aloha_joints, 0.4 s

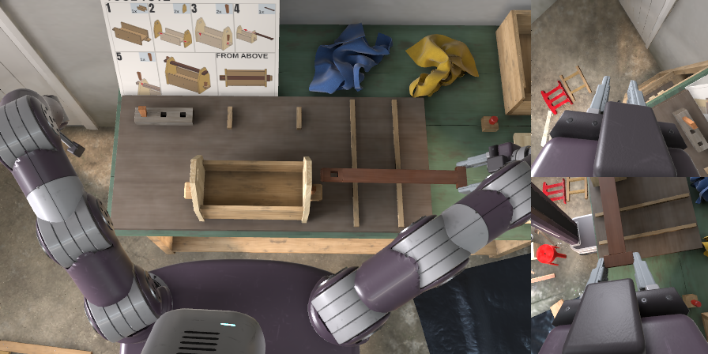R joints 56 62 12 58 -158 -83 24, 357 -484 991, 1 64 -77, 100 -1 1, 47. L joints 28 46 5 105 90 -18 -77, 458 479 996, 20 46 -87, 72 -66 -19, 34. Torso joints 814. Base. Camera -7 -58 2192, 29 1 -96, 1 -100 -1
[0.490, 0.795, 0.085, 1.839, 1.571, -0.318, -1.348, 0.36, 0.980, 1.090, 0.204, 1.016, -2.762, -1.441, 0.426, 0.50, 0.814, 0.000, 0.000, 0.000]

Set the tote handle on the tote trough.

[0.432, 0.886, 0.023, 1.748, 1.817, -0.420, -1.358, 0.36, 0.979, 1.057, 0.230, 1.063, -2.762, -1.409, 0.412, 0.40, 0.814, 0.000, 0.000, 0.000]
